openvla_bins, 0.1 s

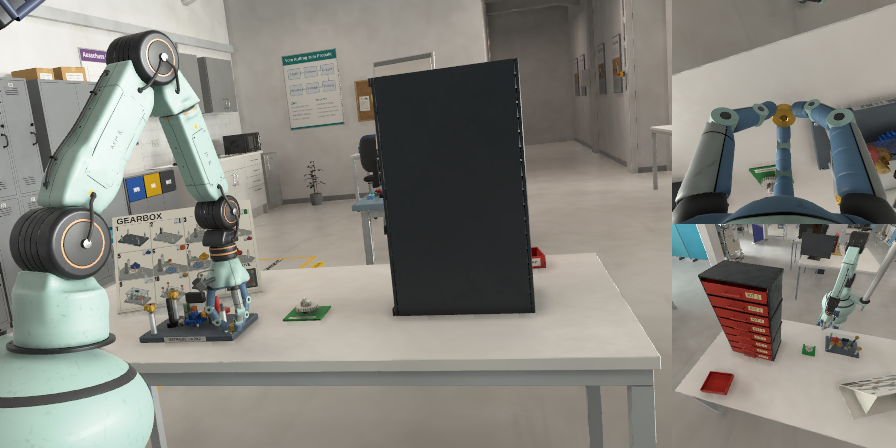R -226 221 1383, 12 98 15, -50 -8 86, 20, tips 0 -18 145, 15 9 145, -17 9 145. Base. Camera 472, -12 -98 -16

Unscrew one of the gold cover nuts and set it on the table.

129 137 129 132 160 133 10 128 128 128 128 128 128 128 128 128 128 128 128
